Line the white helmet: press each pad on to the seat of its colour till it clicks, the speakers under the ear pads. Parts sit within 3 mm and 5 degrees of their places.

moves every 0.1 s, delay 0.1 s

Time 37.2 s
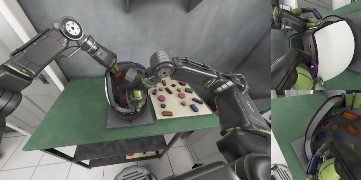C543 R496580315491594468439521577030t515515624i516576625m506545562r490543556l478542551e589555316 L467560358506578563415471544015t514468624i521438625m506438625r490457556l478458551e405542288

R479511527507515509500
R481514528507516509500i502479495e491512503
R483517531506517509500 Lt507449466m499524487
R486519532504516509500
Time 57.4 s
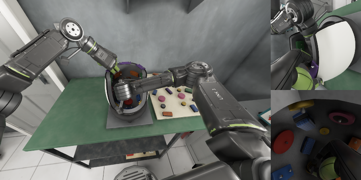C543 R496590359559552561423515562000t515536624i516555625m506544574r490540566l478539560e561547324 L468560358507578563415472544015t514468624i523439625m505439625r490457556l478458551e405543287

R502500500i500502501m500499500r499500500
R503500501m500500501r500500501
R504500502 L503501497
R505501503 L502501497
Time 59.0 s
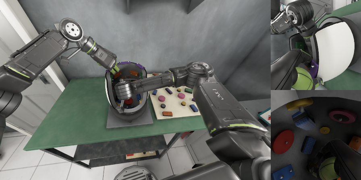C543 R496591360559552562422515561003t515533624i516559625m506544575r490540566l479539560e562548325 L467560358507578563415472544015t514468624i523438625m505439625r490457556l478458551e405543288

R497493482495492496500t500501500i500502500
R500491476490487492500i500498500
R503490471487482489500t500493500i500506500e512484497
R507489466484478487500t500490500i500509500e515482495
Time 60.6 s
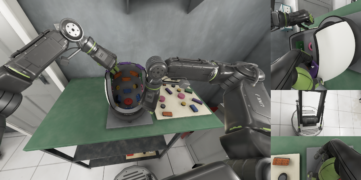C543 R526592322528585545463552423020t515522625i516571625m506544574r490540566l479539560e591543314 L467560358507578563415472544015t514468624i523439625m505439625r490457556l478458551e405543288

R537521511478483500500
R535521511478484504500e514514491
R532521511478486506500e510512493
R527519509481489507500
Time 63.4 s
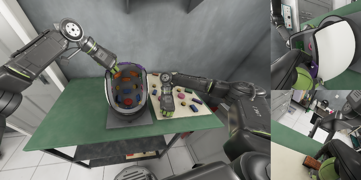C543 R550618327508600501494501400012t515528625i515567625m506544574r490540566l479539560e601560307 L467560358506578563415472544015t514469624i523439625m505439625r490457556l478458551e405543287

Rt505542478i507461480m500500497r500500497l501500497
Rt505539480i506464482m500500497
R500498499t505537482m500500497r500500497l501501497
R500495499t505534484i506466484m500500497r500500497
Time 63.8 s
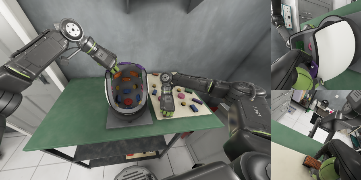C543 R550618327508600501494502400008t515532623i516566625m506544571r490540563l479539557e601560307 L467560358506578563415472544015t514469624i523439625m505439625r490457556l478458551e405543287

R500492499t504531487i505470487m500500497l501500498
R500487498t503526490i504475490m500500497r500500497l500500498
R500485498t502521492i504480493m500500497l500500498
R500489499t502517494i503483495m500500497r500501497l500500498
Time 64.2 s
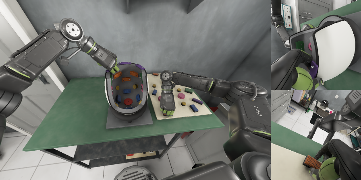C543 R550615327508600501494502400008t515531624i515566625m506544568r490540560l479540555e602559307 L467560358506578563415472544015t514469624i523439625m505439625r490457556l478458551e405543287

Rt501515495i501485496m500500497l500501498
Rt501517495i501483495
Rt502520493i503479493m500501498r499501499
R500498498l500501499
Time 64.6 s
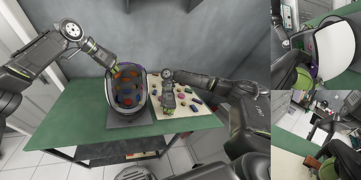C543 R550612328508600501494502400009t515531624i515566625m507544564r490541557l479541552e602558307 L467560358506578563415472544015t514469624i523439625m505439625r490457556l478458551e405543287

R497490496501501501500i504480493r500501499
R492480494502502502500r500501499e501491500 L503501496501502500500
R481474489504503504500e500488501
R469472484507503505500t503524491i503476491r500501499 L502500496501502500500
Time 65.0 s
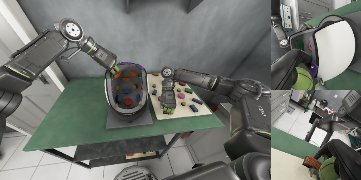C543 R548608326506600502492503400009t515531624i516566625m506545563r490542556l478542551e602556306 L467560358507577563415472544015t514469624i523439625m505439625r490457556l478458551e405543287

R460469480509502507500t503527490i503473490
R455467479510502509500t503527489i503473489 L503500496501502499500
R455469482511500510500
R458473486512499510500t503525490i504475490e486487510
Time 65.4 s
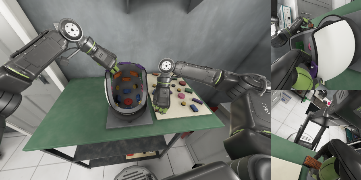C543 R531595319497599515488515402009t515531624i515566625m506545563r490543556l478542551e600551309 L467560358508577564415472545015t514469624i523439625m505439625r490457556l478458551e404543287

R462477492513498510500t503523492i504477492e486485509
R466481497514497510500t502521493i504479493
R468485502515496509500t502520493i504480493
R469487507518496508500t502518494i503482494
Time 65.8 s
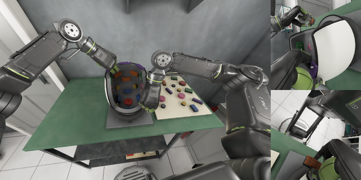C543 R513584317482592534487532406009t515531624i515566625m506545563r490543556l478542551e593545313 L467560358509576564415472545015t514469624i523439625m505439625r490457556l478458551e404543287

R470491514522497505500t502517495i502483495
R472495522525498503500t502519494i502481494
R474500530529498499500t502520493i502480493
R477504537532500496500
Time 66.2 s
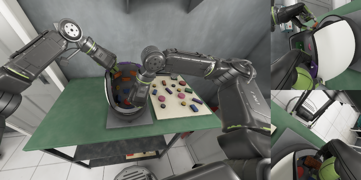C543 R499580325473575560488560421010t515531624i516566625m506545563r490543556l478542551e584541317 L467560358509576564415472545015t514469624i523439625m505439625r490457556l478458551e404543287

R481507541533502494500t502519494i503481494e469492509
R485508542533504492500e466493508
R488508541531506492500
R491508538528507493500
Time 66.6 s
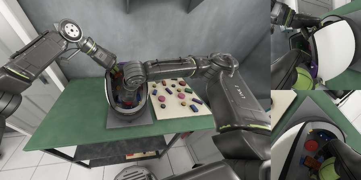C543 R490581344480540590494591458009t515531624i516566625m506545563r490543556l478542551e571538321 L467560358509576564415472545015t514469624i523439625m505439625r490457556l478458551e404544287

R494506531523507495500
R496505526519506496500
R499503520513504497500
R500502514508503498500
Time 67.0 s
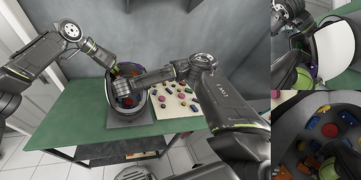C543 R486583359492507599499600493009t515531624i516566625m506545563r490543556l478542551e559539324 L468560358509577564415472545015t514469624i523439625m505439625r490457556l478458551e405544287

R502500507
hold
R502499499
hold
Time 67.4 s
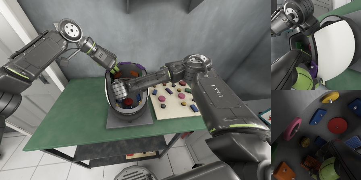C543 R486583363495500600501600500009t515531624i516566625m506545563r490543556l478542551e556540324 L467560358509576564415472545015t514469624i523439625m505439625r490457556l478458551e405544287

hold
Lt507448465m500523487
R503500499
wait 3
R502499500500500502500
R501500502500500504500
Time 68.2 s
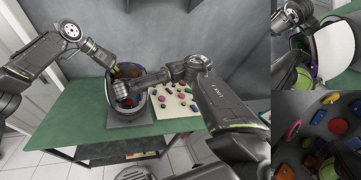C543 R486583363494500600501600500009t515531624i516566625m506545563r490543556l478542551e556541324 L467560358509576564415472545015t514469624i523439625m505439625r490457556l478458551e405544287

R501500503
R501499503 L504500497
R501498502
R501498502
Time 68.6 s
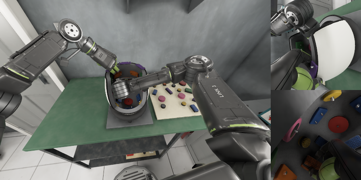C543 R486584365495500600497600500009t515531624i516566625m506545563r490543556l478542551e558541324 L467560358509576564415472545015t514469624i523439625m505439625r490457556l478458551e405544287

R501499503
R501499504
hold
R501499502t503519493
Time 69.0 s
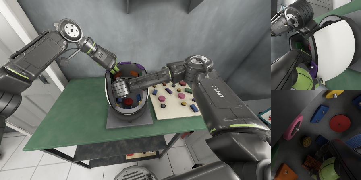C543 R486584366494500600497600499009t515531624i516566625m506545563r490543556l478542551e558541324 L467560358509576564415472545015t514469624i523439625m505439625r490457556l478458551e405544287

hold
hold
R501498502t505533485i505468485m500500501r500500501
R501497503t508548471i509454470
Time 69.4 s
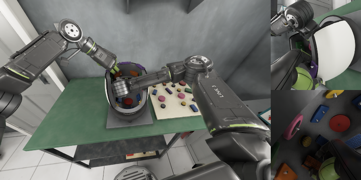C543 R486584366494500600498600500009t516531624i516566625m506545563r490543556l478542551e557542325 L467560359509576564415472545015t514469624i523439625m505439625r490457556l478458551e405544288

R501496504t508549469i510453469 L504502496
R501494505t508549469i511453469m500500499r499501500 L505503496
R501494507t507547470i511451468 L505504495
R502495509t507543473i512448467 L506505495
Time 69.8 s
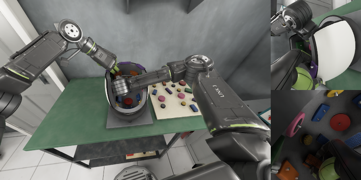C543 R486582367494501600498600499006t516537622i515570624m507545563r490543556l478542551e558541325 L468560359509576564415472545015t514469624i523439625m505439625r490457556l478458551e404544288

R502497510t506540475i512446467r500500499 L506506494
R502498511 L507507494
R502498511t507541472i511446471 Lt510447466m500523485
hold
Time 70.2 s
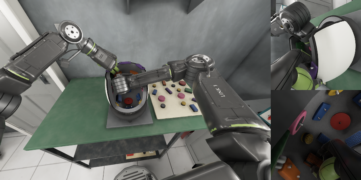C543 R486581369494501600498600499005t516539621i515572623m507545563r490543556l478542551e558541325 L468560359509575565415472544015t513471624i522441625m505441625r490457556l478458551e404544288

R502499510
hold
R502500508t505532482i508455482 L506506496
R503499502t501511495i502483497 L504503498
R503499497500499501500t500499500i500501500 L502500501
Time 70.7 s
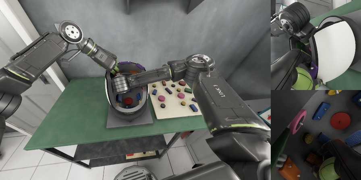C543 R486581369494501600498600499004t516540621i515574623m507545563r490543556l478542551e558540325 L468560359508575565415472544015t514471624i522441624m505442624r490457556l478458551e404544288

R502500497
R501502497
R501504497
R501505496t500494502i501498502m500499511r500497510l501497509
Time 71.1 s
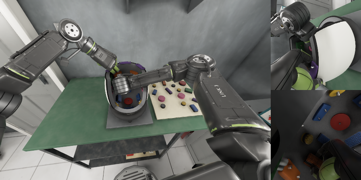C543 R486581367493501600497600499009t515536622i514575623m507545563r490543556l478542551e558541324 L468560358509576564415472545015t514470624i523440625m505441624r490457556l478458551e404544287

R502503489t500493502m500499512
R505496482499499500500t500485502i500499502m500500507r500499506l500499505
R509482482497497502500t500486501m500500503r500500502l500500502
R512470486496495506500t500491501r500500501
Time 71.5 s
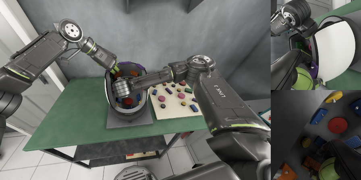C543 R487582363492502600497600498016t515527624i515574625m507544573r490540565l479539559e559541324 L468560358509576564416472546015t514470624i523440625m505441624r490457556l478458551e405544287

R515459491495494511500t500498500e538483490
R516454494495495516500r500500501e543486487
R515457498495497520500e540494486
R512465501494500522500t500501500e536500487
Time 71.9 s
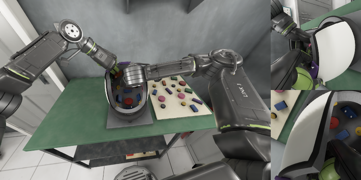C543 R492566359484507598482598490025t515519625i515574626m507543574r490540566l478539560e575534320 L468561358509576564415472545015t514470624i523440625m505441624r490457556l478458551e404544287

R510470504492503525500
R508475505490505528500
R508480507489507529500
R509483509487508530500
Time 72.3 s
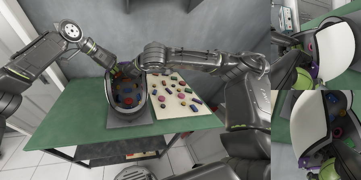C543 R497553360483512598447582481024t515520624i515574626m507543574r490540566l479539560e589536314 L468560358509576564416472545015t514470624i523440625m505441624r490457556l478458551e404544287

R510487512485509529500
R512491514484510528500
R513495515483512526500
R514498516482513525500
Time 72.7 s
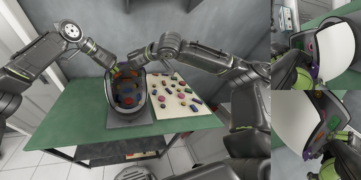C543 R501548366488528595414545476024t515520624i515574626m507543574r490540566l479539560e597542310 L468560358509576564416472545015t514470624i523441625m505441624r490457556l478458551e404544287

R515503518481513523500
R518509520480514522500e509509494
R520515520478515519500
R522522521477515516500
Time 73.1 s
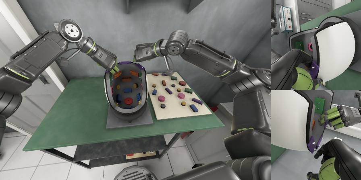C543 R508551374492552585401505487024t515520624i515574626m507543574r490540566l479539560e601547308 L468560358509576564416472546015t514470624i523441625m505441624r490457556l478458551e404544287

R523530521476515513500
R525536522475516511500
R527542522475516508500
R527547520475516505500
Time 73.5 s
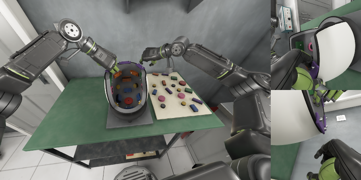C543 R519565383495578562402483514024t515520624i515574626m507543574r490540566l479539560e602551307 L467560358509576564416472545015t514470624i523441625m505441624r490457556l478458551e404544287

R527550519476516503500
R527551518478515502500e488508509
R526547515482514500500e488509508
R523542513485513499500e486510509
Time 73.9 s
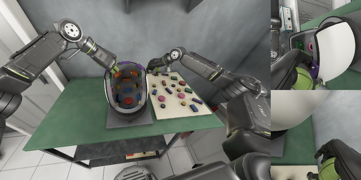C543 R531588391500596529410487542024t515520624i515574626m507543574r490540566l479539560e599556309 L468560358509576564416472545015t514470624i523441625m505441624r490457556l478458551e404544287

R518537510488510499500 L501500498500500500500
R513530507492507499500
R507522503496504499500 L501500497
R502515499
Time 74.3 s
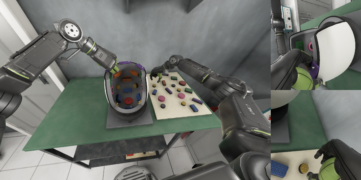C543 R540605396504599509418497557024t515520624i515574626m507543574r490540566l479539560e594561312 L467560358509576564415472545015t514470624i523441625m505441624r490457556l478458551e404544287

R499507498
hold
Lt508447467
hold
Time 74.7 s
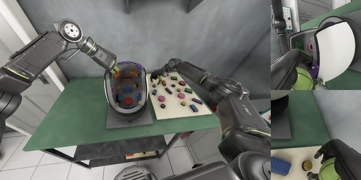C543 R540610396504600508419499559024t515520624i515574626m507543574r490540566l479539560e593562312 L467560358509576564415472545015t514470624i523441625m505441624r490457556l478458551e404544287

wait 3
R498498498
hold
R499498499
hold
hold
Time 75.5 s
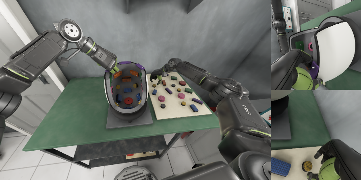C543 R540610396504600508419499558024t515520624i515574626m507543574r490540566l479539560e593562312 L467560358509576564415472545015t514470624i523441625m505441624r490457556l478458551e404544287

R499505497
R499511497 L502500498
R499512497
R499509498500500500500t500501500i500497500 L502501497
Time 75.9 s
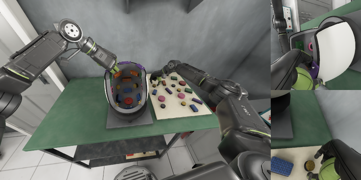C543 R540613396504600508419499558024t515520624i515574626m507543574r490540566l479539560e593563312 L468560358509576564415472545015t514470624i523441625m505441624r490457556l478458551e404544287

R500507499t500506499i501492499r500500499l500500499
R500505499t500505500i500493500r500500501l501500500
R500502498t500504500i500494500
Rt500503500r500500501
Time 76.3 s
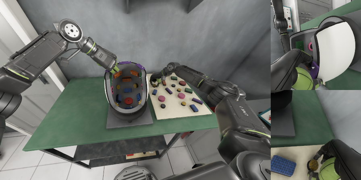C543 R539617396504600508419499558016t515524624i515568626m507543574r490540566l479539559e593565312 L468560358509576564415472545015t514471624i523441625m505441624r490457556l478458551e404544287

Rt500504500
Rt501510498i502487497r500500499
Rt502529490i505469487m500500497r500500497l500500498
Rt504539482i508459478
Rt503532487i505467484m500500497r500500497l501500497
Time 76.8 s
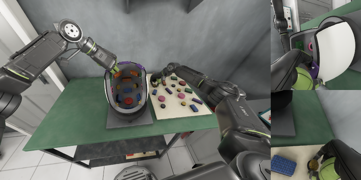C543 R540617396504600508419499558012t515526624i516564626m507543573r490540565l479539559e593565312 L468560358508576564415472545015t514471624i523441625m505441624r490457556l478458551e404544287

R500498499t504527490i503472487m500500497r500500497l501501497
R500495499t504522492i503476490m500500497r500500497
R499491499t504516496i502482494m500500497r500500497l500500498
R500487498t503512497i502487496m500500497r500500497l500500498
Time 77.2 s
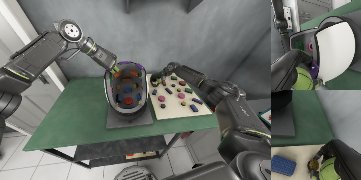C543 R540616396504600508419499558011t514527624i515564625m507543569r490540562l479539556e593565312 L468560358508576564415472545015t514471624i523441625m505441624r490457556l478458551e404544287

R500485498t502508498i502491497m500500497l500500498
R500489498t501506499i501494499m500500497r500501497l500501498
Rt501508498i501493498
R500498499t501515496i502486495m500501499l500501499
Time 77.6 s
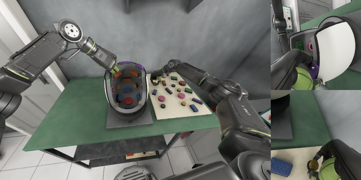C543 R540611396504600508419499558013t516525624i516564625m507543565r490540559l479540553e593563312 L468560358508576564415472545015t514471624i523441625m505441624r490457556l478458551e404544287

Rt502523493i504478492r499502499l500501499
R499497499t502525492i504476491m500501499
R498488497501499500500t502529489i504472488l500501499
R495476496503498501500t503530489i503471487r500501499e503490499
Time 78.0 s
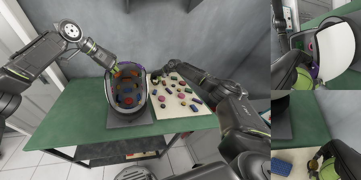C543 R540611396504600508419499558012t516526624i517563625m507544564r490542557l478541552e593563312 L468560358508576564415472545015t514471624i523441625m505441624r490457556l478458551e404544287

R489465493508495502500m500500499e507487498
R482458489513492502500t504528490i503473488
R476451486517489502500t504524492i503476490
R473446484521487502500t504520494i502480493
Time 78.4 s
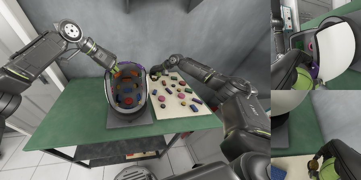C543 R535597393501598520415491552012t515527624i517563625m507545563r490543556l478542551e597558310 L468560358508576564415472545015t514471624i523441625m505441624r490457556l478458551e404544287

R472446482523485501500t503516495i501483494
R471448480525484499500t502514496i501486495
R472450478526484496500t501512497i502488496e505488497
R472453477527484494500t501514497i502486496
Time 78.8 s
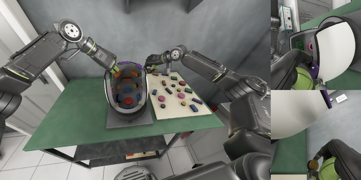C543 R522574387493585552406477526013t517526624i515564625m507545563r490543556l478542551e602555307 L468560358508576564415472545015t514471624i523441625m505441624r490457556l478458551e404544287

R474460477528483491500t501520494i503480493
R476466477527483488500t502527491i504475490
R478473477526484486500t502526491
R480479477525485484500
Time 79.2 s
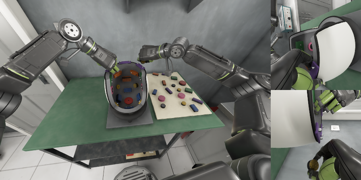C543 R510554379487558580401487493012t517527624i515564625m507545563r490543556l478542551e603550306 L468560358509576564415472545015t514471624i523441625m505441624r490457556l478458551e404544287

R482486478524486481500t501524492i504476491
R483491479524486480500t501522493i504477492
R483496480522486479500t501521494i504478493
R484499480521487477500t501518495i504481494
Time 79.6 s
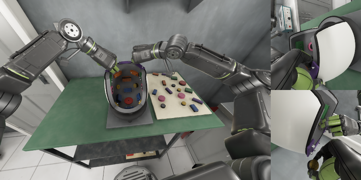C543 R502547370480529593406522473012t516527624i515564625m507545563r490543556l478542551e601547308 L468560358509576564415472545015t514471624i523441625m505441624r490457556l478458551e404544287

R486503481520488476500t500514496i502484495e490487506
R487507481519488475500t500510498i501488497
R487510482518488474500t500508498i500491497
R487514484516488473500t500507499i501492498
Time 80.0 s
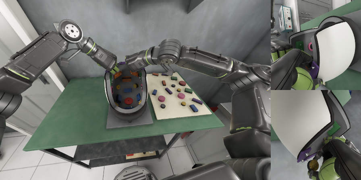C543 R495548362469509595428562470013t516526624i515564626m507545563r490543556l478542551e597543310 L468561358509576564415472545015t514471624i523441625m505441624r490457556l478458551e404544287

R488517486516488473500t500506499i501493498
R488519488515488473500t500509498i501491498m500500501
R489520491515488473500t501512497i502489497
R489521493515487473500
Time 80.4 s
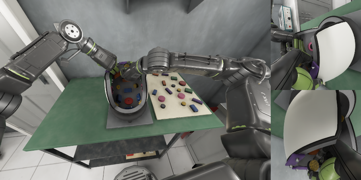C543 R488556356454502589465592480014t515525624i515564626m507545563r490543556l478542551e590539314 L468561358509576564415472545015t514471624i523441625m505441624r490457556l478458551e404544287

R491522495515487473500m500501500e480490507
R493521497515487473500t501512497i502487496
R495521498515487473500t501513497
R496522500515486473500
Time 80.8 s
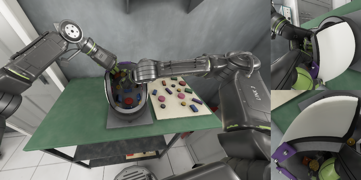C543 R483566354439505579509600500013t515526624i515564626m507545563r490543556l478542551e582535317 L468561358509576564415472545015t514471624i523441625m505441624r490457556l478458551e404544287

R496521501515486473500t501514497i502486496
R497520502515486473500t501515496
R497520502515485474500m500500499
R498520503514485474500t502513497
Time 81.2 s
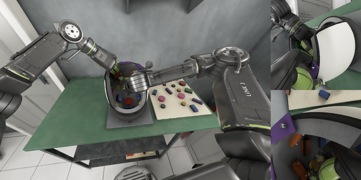C543 R481576355427517567545584528013t515526624i516564626m507545563r490543556l478542551e574532319 L468561358509576564415472545015t514471624i523441625m505441624r490457556l478458551e404544287

R498519503513485475500t501512497i501487496
R498517503513486477500t501511497i501488496
R499515503511488481500i502489497
R499512503508491484500
